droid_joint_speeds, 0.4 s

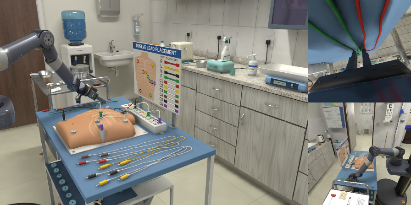R joints -29 81 61 -112 25 -47, 710 258 19, 79 -1 -62, 1 100 0, 18. Torso joints 577. Base. Camera 103 -1300 563, 51 79 -32, 84 -55 -1

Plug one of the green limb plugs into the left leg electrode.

[0.00, 0.03, -0.03, -0.01, 0.00, 0.01, 1.00, 0.000, 0.000, 0.000, 0.000]
